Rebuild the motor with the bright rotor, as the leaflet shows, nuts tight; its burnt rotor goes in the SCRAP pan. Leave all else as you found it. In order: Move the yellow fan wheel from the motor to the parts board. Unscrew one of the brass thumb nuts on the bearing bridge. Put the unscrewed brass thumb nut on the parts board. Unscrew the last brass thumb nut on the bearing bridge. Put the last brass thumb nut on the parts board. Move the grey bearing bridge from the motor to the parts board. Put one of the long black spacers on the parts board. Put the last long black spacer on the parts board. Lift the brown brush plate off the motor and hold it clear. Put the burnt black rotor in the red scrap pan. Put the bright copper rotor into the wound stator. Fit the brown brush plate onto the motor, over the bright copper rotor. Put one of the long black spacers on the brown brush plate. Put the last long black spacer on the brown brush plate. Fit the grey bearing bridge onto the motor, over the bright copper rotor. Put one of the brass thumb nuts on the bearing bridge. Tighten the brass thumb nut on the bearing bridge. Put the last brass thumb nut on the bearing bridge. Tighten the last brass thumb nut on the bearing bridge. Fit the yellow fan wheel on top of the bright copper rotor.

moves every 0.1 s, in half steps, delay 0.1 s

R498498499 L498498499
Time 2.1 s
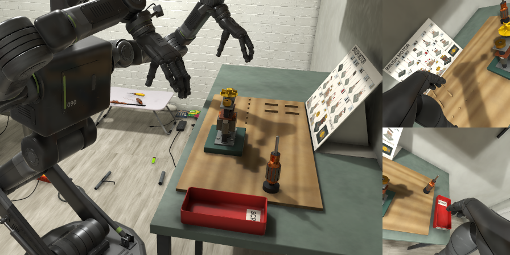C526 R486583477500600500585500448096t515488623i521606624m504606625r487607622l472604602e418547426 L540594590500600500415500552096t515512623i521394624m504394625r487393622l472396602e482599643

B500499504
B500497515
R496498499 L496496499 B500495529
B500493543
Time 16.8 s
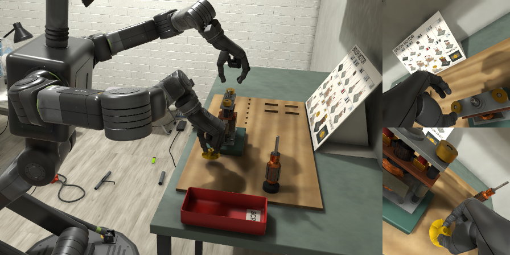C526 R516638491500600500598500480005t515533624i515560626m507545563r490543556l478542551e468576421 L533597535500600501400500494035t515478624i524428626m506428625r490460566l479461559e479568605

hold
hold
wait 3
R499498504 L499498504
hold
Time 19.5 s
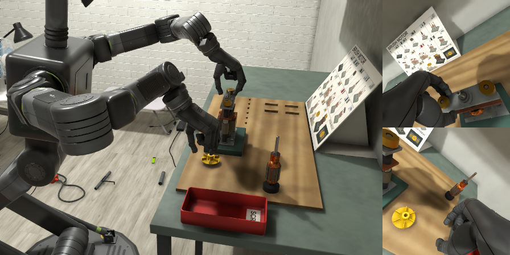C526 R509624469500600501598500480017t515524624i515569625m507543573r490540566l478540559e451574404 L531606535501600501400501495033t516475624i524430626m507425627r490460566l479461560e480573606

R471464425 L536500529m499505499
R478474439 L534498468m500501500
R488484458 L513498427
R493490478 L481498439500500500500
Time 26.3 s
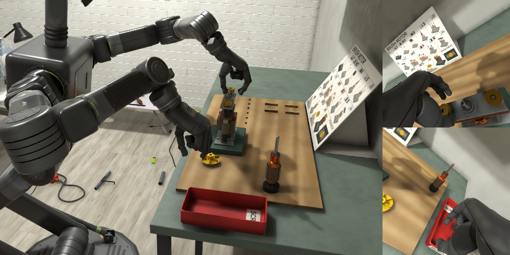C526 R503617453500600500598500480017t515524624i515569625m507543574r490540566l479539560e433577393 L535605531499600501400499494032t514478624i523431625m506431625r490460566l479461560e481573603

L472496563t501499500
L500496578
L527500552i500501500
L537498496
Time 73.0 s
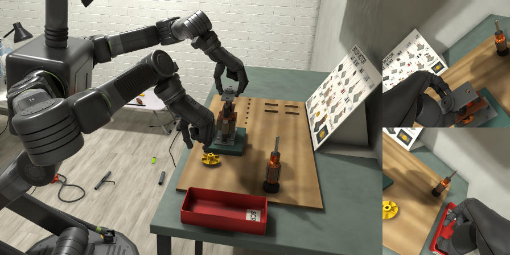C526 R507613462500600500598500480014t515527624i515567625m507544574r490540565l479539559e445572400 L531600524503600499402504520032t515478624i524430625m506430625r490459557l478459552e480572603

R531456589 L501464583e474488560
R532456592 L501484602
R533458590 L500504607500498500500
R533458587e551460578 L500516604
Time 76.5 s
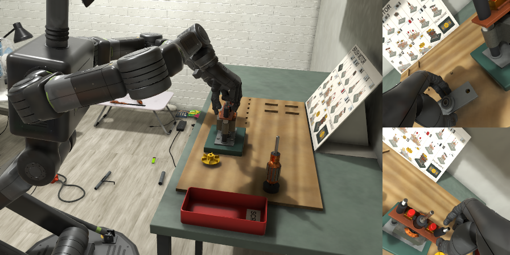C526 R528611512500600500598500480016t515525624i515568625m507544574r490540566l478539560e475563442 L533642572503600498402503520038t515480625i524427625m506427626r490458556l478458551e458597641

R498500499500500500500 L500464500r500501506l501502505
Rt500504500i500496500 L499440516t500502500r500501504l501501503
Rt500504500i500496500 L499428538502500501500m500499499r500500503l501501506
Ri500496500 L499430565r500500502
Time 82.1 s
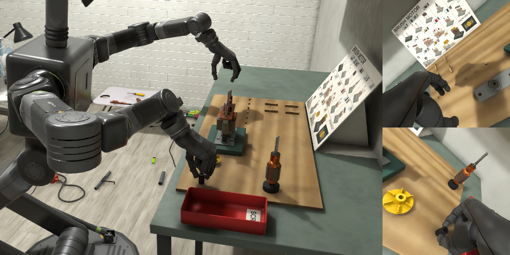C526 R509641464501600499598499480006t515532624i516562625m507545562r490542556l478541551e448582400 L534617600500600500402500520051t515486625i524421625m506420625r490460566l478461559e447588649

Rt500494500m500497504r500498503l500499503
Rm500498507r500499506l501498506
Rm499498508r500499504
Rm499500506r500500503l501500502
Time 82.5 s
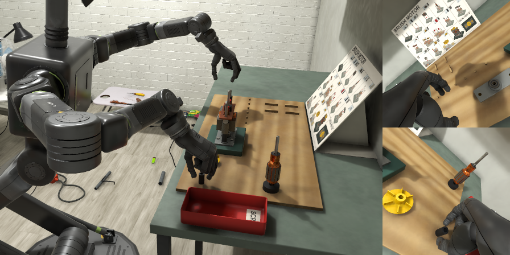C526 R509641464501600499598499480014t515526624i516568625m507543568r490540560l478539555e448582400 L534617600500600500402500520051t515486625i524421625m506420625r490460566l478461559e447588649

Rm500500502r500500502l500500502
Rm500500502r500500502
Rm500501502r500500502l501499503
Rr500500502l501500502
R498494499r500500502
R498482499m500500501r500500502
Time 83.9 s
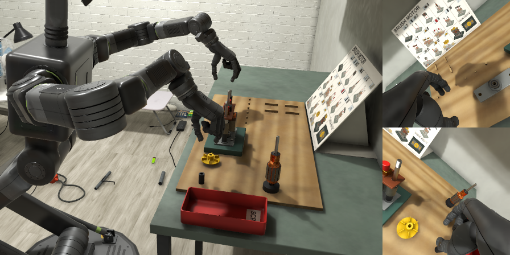C526 R514617479501600498598499480014t515526624i516568625m506543574r490540566l479539559e458569411 L534617600500600500402500520051t515486625i524421625m506420625r490460566l478461559e447587649

R523424573
R523428576
R524434582
R527450591503500499500
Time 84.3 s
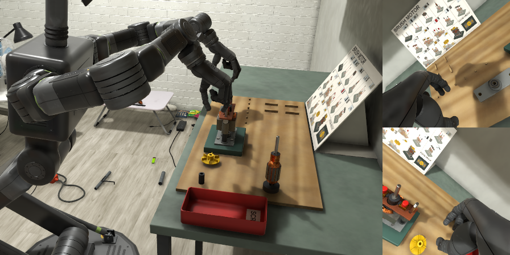C526 R520600498500600498598499480014t515526624i516568625m506543574r490540566l479539559e468558431 L534618600500600500402500520051t515486625i524421625m506420625r490460566l478461559e447587649

R530468595
R530484598
R530494598
R529502592
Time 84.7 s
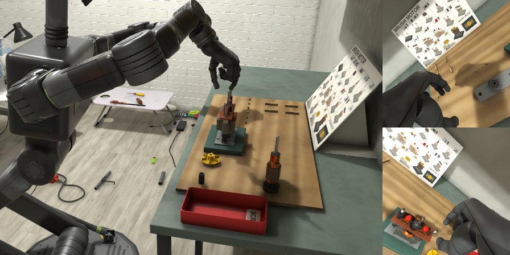C526 R526594516500600499598500480014t515526624i516568625m506543574r490540566l479539559e474555447 L534618600500600500402500520051t515486625i524421625m506420625r490460566l478461559e447587649

R526506586
R519508564
R510508538
R504504515
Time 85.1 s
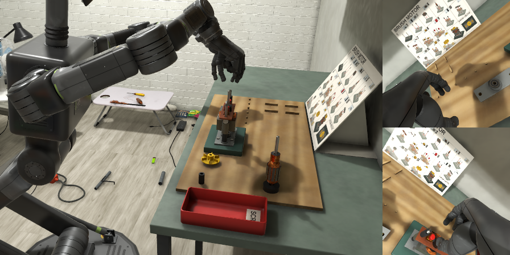C526 R533596535500600499598500480014t515526624i516568625m506543574r490540566l479539559e477557467 L534618600500600500402500520051t515486625i524421625m506420625r490460566l478461559e447587649

hold
hold
hold
hold
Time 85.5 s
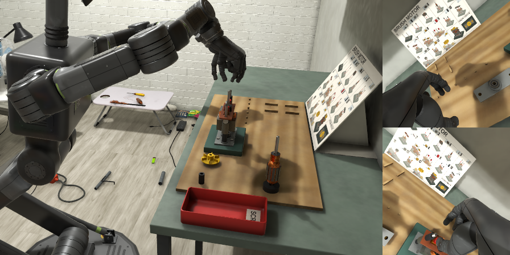C526 R533597536501600500598499480014t515526624i516568625m506543574r490540566l479539559e478557468 L534617600500600500402500520051t515486625i524421625m506420625r490460566l478461559e447587649

hold
R498498496
hold
hold
R497498498
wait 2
R497508498502500501500
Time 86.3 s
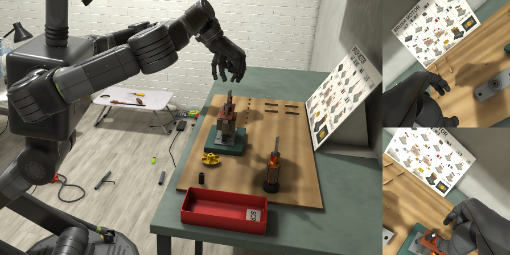C526 R533597536501600500598499480014t515526624i516568625m506543574r490540566l479539559e478557468 L534618600500600500402500520051t515486625i524421625m506420625r490460566l478461559e447587649

R497522498
R498540496
R497550498
R498548499
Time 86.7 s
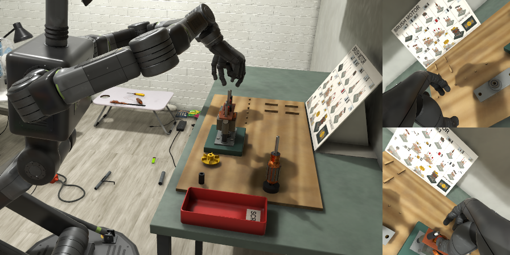C526 R533602536500600500598500480014t515526624i516568625m506543574r490540566l479539559e478559467 L534617600500600500402500520051t515486625i524421625m506420625r490460566l478461559e447587649

R498538499
R497528498
R497518498
R498508496
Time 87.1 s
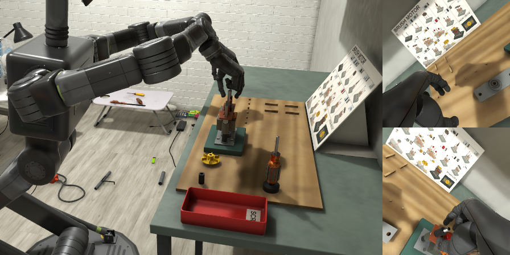C526 R533611536500600500598500480014t515526624i516568625m506543574r490540566l479539559e480563466 L534618600500600500402500520051t515486625i524421625m506420625r490460566l478461559e447587649

hold
hold
R498498499t500502500i500498500
Rt500504500i500495500
hold
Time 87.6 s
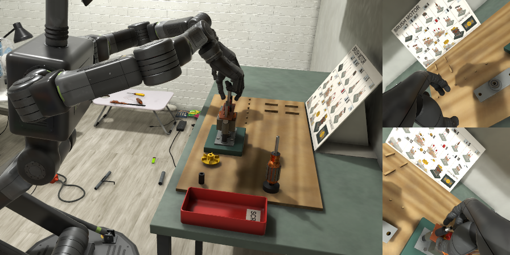C526 R533612536500600500598500480014t515526624i516568625m506543574r490540566l479539559e480564466 L534617600500600500402500520051t515486625i524421625m506420625r490460566l478461559e447587649

Rt500504500i500495500
Rt500503500i500495500
Rt500503500i500495500
Rt499503500i500495500
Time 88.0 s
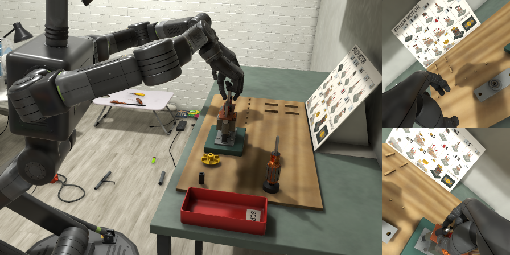C526 R533612536500600500598500480006t516531624i516562626m506543574r490540566l479539559e480564466 L534618600500600500402500520051t515486625i524421625m506420625r490460566l478461559e447587649

Rt499500500i500498500
Rt500504499i501494498m500500499r500500499
Rt501508497i502490496m500500497r500500497l500500498
Rt501511497i502489496
Rm500500497r500500497l501500497
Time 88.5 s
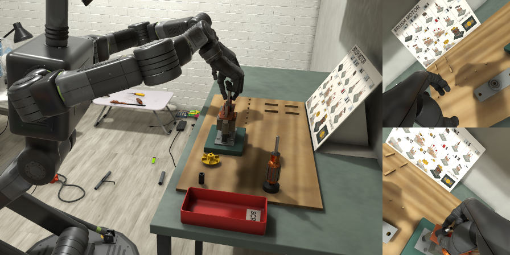C526 R533612536500600500598500480003t515532624i516559625m506543572r490540564l479539558e480564466 L534618600500600500402500520051t515486625i524421625m506420625r490460566l478461559e447587649

Rt501511497i501489496m500500497r500500497
Rm500500497l501501498
Rt501507498i501492498m500500497r500500497l500500498
R497494498t501505499i501494499m500500497l500500498
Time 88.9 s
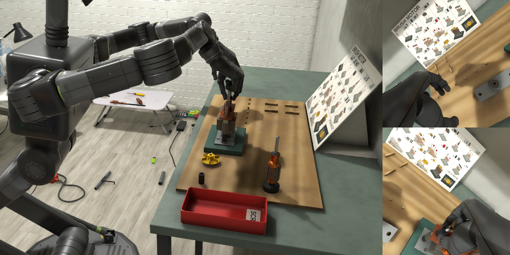C526 R533612536500600500598500480003t515533624i516559625m506544569r490540561l479540555e480564466 L534618600500600500402500520051t515486625i524421625m506420625r490460566l478461559e447587649

R497480498t501504499i501495499m500500497r500501498l500500498
R497462498t500504499l500501499
R498438499r500502499
R498422496m500500501r500501500 L498496496
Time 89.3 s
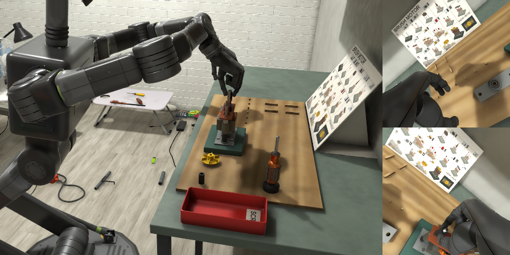C526 R533607536500600500598500480004t516532624i516559626m507544566r490541559l479540553e480562466 L534618600500600500402500520051t515486625i524421625m506420625r490460566l478461559e447587649

R493420486 L497492486
R487426472 L497484469
R478452437 L497474444
R468480405 L497464423
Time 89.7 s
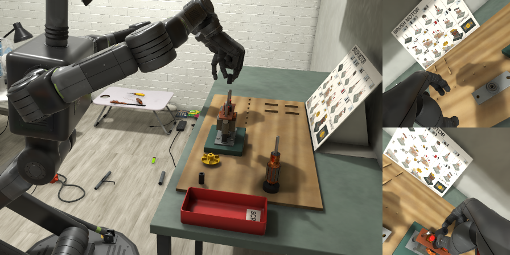C526 R532592532500600500598500480004t516532624i516559626m507544567r490542559l479540553e477555465 L533616596500600500402500520051t515486625i524421625m506420625r490460566l478461559e449587648

R463496388 L497458408
R460502388t500506499i501494498e471500393 L496456403e551474457
R462518396t500507498i501492497m500501499 L495456405e546468457
R463538405t500508498i501492497m500501498r499501498l500501499 L494456406
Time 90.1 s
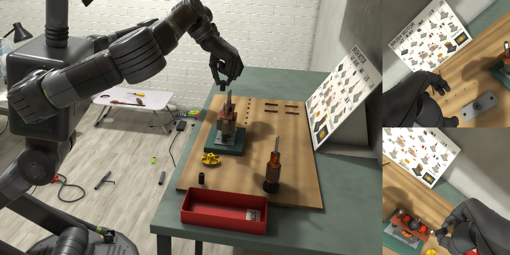C526 R523592507501600501598500480004t516532624i516559626m507544567r490542559l479540553e470554438 L533606574500600500402500520051t515486625i524421625m506420625r490460566l478461559e461581638

R468560415t500510497i501491497m500500497l500501498 L495454405499500497500
R473578426t500506498i501495498m500500498 L495458405
R476588435 L496460403
R477592438m500500501l500500501 L495464400e542466427
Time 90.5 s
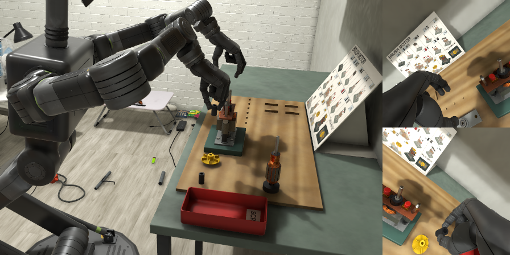C526 R517608491500600500598500480004t516533624i516559625m507544564r490542557l478541552e464564421 L532598554501600500402501520051t515486625i524421625m506420625r490460566l478461559e471575625

R478594439r500500501 L495476397e538472427
R477592441 L494486399e535478424
R480590448 L495498405499500497500e532488425
R483582457 L497504416e524494436
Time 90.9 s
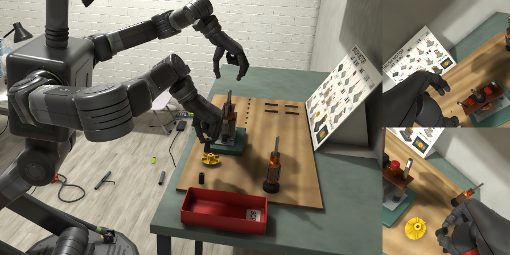C526 R512628479500600500598500480004t516533624i516559625m507544565r490542558l478541553e458574410 L531595533502600500402502520051t515486625i524421625m506420625r490460566l478461559e478570609

R488566475 L497510437e518498449
R494544491 L497508462
R497520501 L496504485
hold
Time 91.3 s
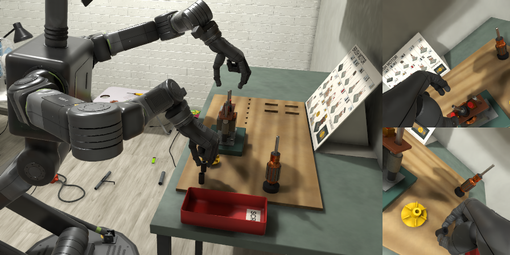C526 R511639475500600500598500480004t516533624i516559625m507544565r490542558l478541553e456579407 L531597523502600500402502520051t515486625i524421625m506420625r490460566l478461559e480569602

L498498503
hold
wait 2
R499498504
L497496505
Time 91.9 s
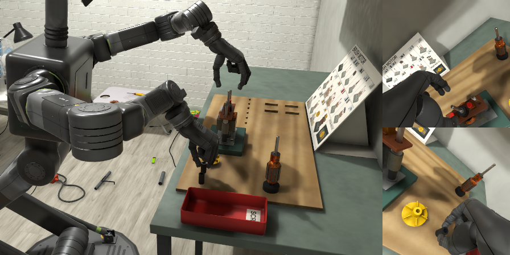C526 R511639475500600500598500480004t516533624i516559625m507544565r490542558l478541553e456580407 L531597523503600500402503520051t515486625i524421625m506420625r490460566l478461559e480569601

R499496504
hold
hold
hold
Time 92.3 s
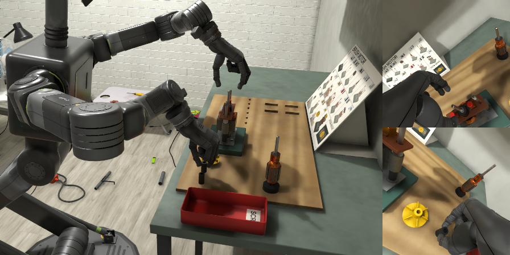C526 R511639475500600500598500480004t516533624i516559625m507544565r490542558l478541553e457580407 L530597523503600500402503520051t515486625i524421625m506420625r490460566l478461559e480569601

R497506501t501509497i501490497 L499514502500502500500
R499514502498498499500t501508498i501491498 L499534502
R498512503t500503499i500497499 L501558503
Rt499499500i500501500 L501572503
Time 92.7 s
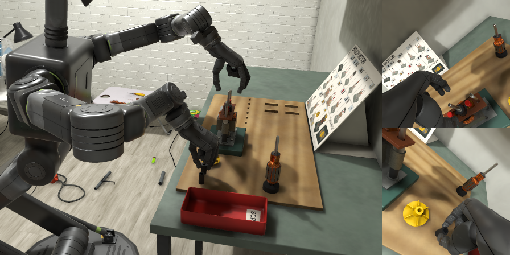C526 R511641475500600500598500480003t516533624i516559625m507544565r490542558l478541553e457580407 L531602523503600500402503521051t515486625i524421625m506420625r490460566l478461559e481571602

Rt499498500i500502500 L499570502
Rt500498500i500502500 L496560502e503528507
Rt500497500i500502500 L496542502e501518506
R497494501t500495500i500506500m500500501r500499501l500499501 L497528501t500497500i500503500m500502500e501512503
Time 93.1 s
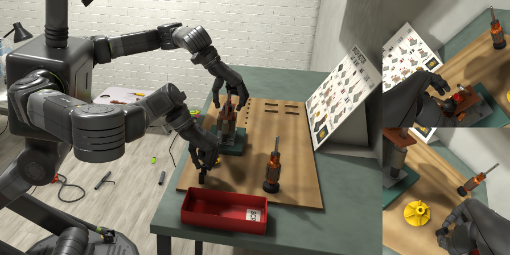C526 R511641476500600500598500480007t515531624i516561625m507544565r490542558l478541553e457581408 L531616523503600500402503521051t515486625i524421625m506420625r490460566l478461559e482579604

R498482499m500501503r500500503l501498503 Lt500495500i500505500m500505500
R499468497i500505500m500501504r500501504l500499502 L499502502t500495500i500505500
R496450485i499502500m500499506r500500504l500500502 Lt500501500i500505500m500504500
R490438469i499501500r500500502l500500502 Li500505500m500504500
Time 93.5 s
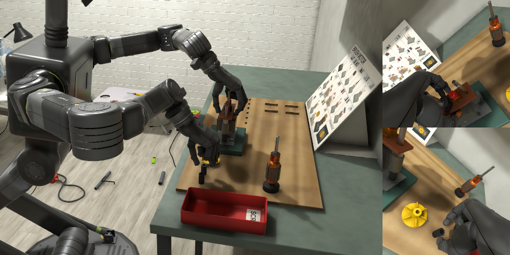C526 R511637475500600500598500481015t515526624i516567625m507545569r490543561l478540555e456579407 L531619523503600500402503521043t515483625i524425625m506425625r490460566l478461559e482580604

R486440449t500499501m499499504r500500502 Lt500501500i500505500m500499500
R484452441502500501500r500500502l501500502 Li500505500
R486466449m500500502 Li500505500
R489478466m500500501r500499501l500500502 Lt500494499i499503499m500503499
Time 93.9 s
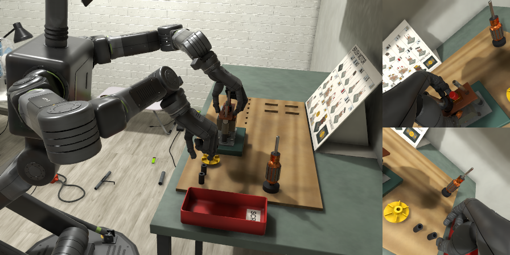C526 R508625463500600501598500480015t515525625i515568625m506543573r490542564l478540558e444577399 L531618523503600500402503520043t515485625i524430626m506424625r490460566l478461559e482580604

R494488484499500502500l500500501 Lt501485497i499507498m500508498r500500497l501500498
Lt502477495i498510497m500511497
Rr500499501l501499501 Lt502479495i498511497m500510497r500500497l501500497
Lm500507498r500500497
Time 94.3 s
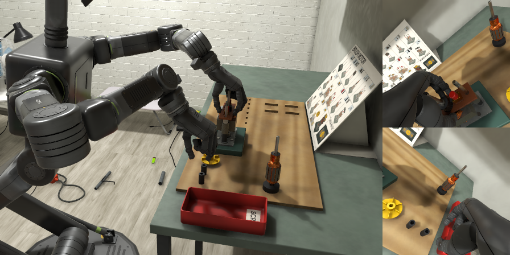C526 R507624461499600500598501481015t515525625i515568625m506543574r490541565l478540559e442577397 L531619523502600500402502521035t515480624i524429625m506430623r490460563l479461557e482580604

Lr500500497l500500498
Lr500500497l500500498
Lr500500497l500500498
Rt500496500i500506501m500500504
Rt500485502i501518502m499503521 Lr500499497l500499498
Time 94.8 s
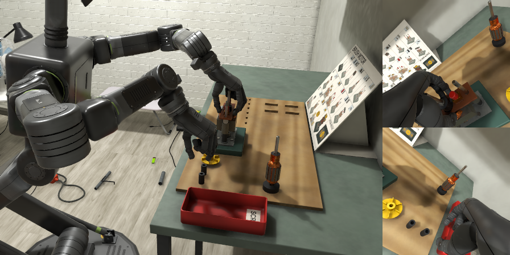C526 R508624461499600500598501481015t515525625i515568625m506543574r490541566l479539560e442577397 L531619523502600500402502521034t515479624i524429625m507430623r490460560l479461554e482580604

Rt500472501i504528501m498524543
Rt500469498i507526499m500555545
Rt500478496i506519496m499554527 Lr499499499l500499498
Ri505510497m502539507
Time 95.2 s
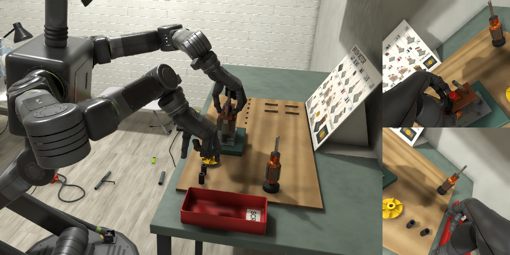C526 R508624461499600500598501481066t515499626i519596627m504566618r490541566l479539560e442577397 L531619523502600500402502521034t515479624i524429625m507430623r491459557l479460552e482580604

Rm501517500
Lr500498499
Rt500499500
L498490503
